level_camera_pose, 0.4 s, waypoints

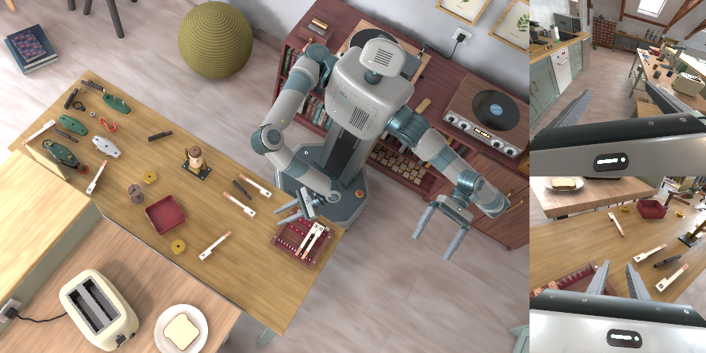R 216 1853 662, -75 62 -22, -29 0 96, 39. L 688 1496 448, -51 32 -80, -85 -35 40, 128. Base. Camera 1945, 8 91 41, 100 -8 0
R554963416425562478471500596039 L672874362449532420415465540128 B500500500

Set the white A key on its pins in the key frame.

R532963427425564516520500598039
